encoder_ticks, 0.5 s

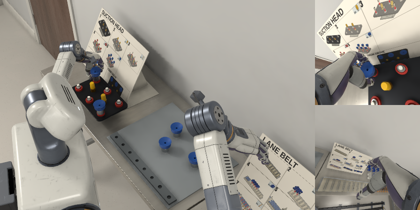R joints 100 34 -58 110 -106 112 -113, 499 -118 519, 0 0 -100, 100 0 0, 96, tips 15 -12 123, 21 106 124, 4 106 125, -13 107 122, -28 104 102. L joints -13 46 64 64 45 -67 -24, 249 827 104, -1 -1 -100, -76 -66 1, 48, tips 15 -16 124, 24 -79 126, 7 -80 125, -10 -40 60, -21 -40 54. Torso joints 842. Base. Camera 122 -775 1445, 18 69 -70, 96 -28 -3
3189,2430,1390,3297,837,3323,757,96,15,-12,123,21,106,124,4,106,125,-13,107,122,-28,104,102,1901,2574,2780,2771,2565,1287,1773,48,15,-16,124,24,-79,126,7,-80,125,-10,-40,60,-21,-40,54,842,0,0,2048

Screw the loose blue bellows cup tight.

3188,2431,1389,3297,836,3322,758,96,15,-12,123,21,106,124,4,106,125,-13,107,122,-28,104,102,2083,2511,2667,2847,1972,1131,2584,50,15,-15,124,23,-79,126,7,-79,125,-9,-40,63,-22,-40,59,842,0,0,2048
